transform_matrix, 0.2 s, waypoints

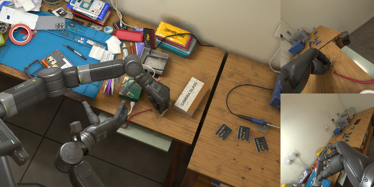R 454 84 373, 31 89 -33, 93 -36 -8, 96, tips 15 -12 123, 21 106 124, 4 106 125, -13 107 122, -28 104 102. L 701 145 14, 5 -24 -97, -60 77 -22, 0, tips 14 -45 123, 21 -55 126, 4 -50 124, -12 -46 122, -28 -49 109. Camera 253 -502 1685, 22 40 -89, 92 -40 5
right matrix: 0.186 0.931 0.314 0.454 0.278 -0.356 0.892 0.084 0.942 -0.079 -0.325 0.373; gripper: 0.096; thumb: 0.015 -0.012 0.123; index: 0.021 0.106 0.124; middle: 0.004 0.106 0.125; ring: -0.013 0.107 0.122; little: -0.028 0.104 0.102
left matrix: -0.799 -0.599 0.049 0.701 -0.591 0.768 -0.245 0.145 0.109 -0.224 -0.968 0.014; gripper: 0.000; thumb: 0.014 -0.045 0.123; index: 0.021 -0.055 0.126; middle: 0.004 -0.050 0.124; ring: -0.012 -0.046 0.122; little: -0.028 -0.049 0.109

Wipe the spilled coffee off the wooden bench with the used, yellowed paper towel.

right matrix: 0.185 0.931 0.313 0.454 0.278 -0.355 0.892 0.084 0.943 -0.078 -0.325 0.373
left matrix: -0.796 -0.602 0.057 0.706 -0.597 0.768 -0.234 0.142 0.097 -0.220 -0.971 0.012; thumb: 0.017 -0.059 0.117; index: 0.020 -0.042 0.122; middle: 0.005 -0.047 0.123; ring: -0.012 -0.048 0.122
